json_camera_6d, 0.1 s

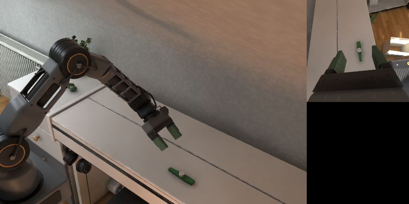R 60 140 1243, 61 79 -8, -65 43 -63, 70. Camera 1761, 0 -82 -57
{"arm": {"position": [0.060, 0.140, 1.243], "rotation": [0.459, -0.437, -0.774, -0.647, 0.433, -0.628], "gripper": 0.070}}

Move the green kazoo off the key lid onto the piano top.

{"arm": {"position": [0.076, 0.178, 1.270], "rotation": [0.459, -0.431, -0.777, -0.648, 0.436, -0.625], "gripper": 0.070}}
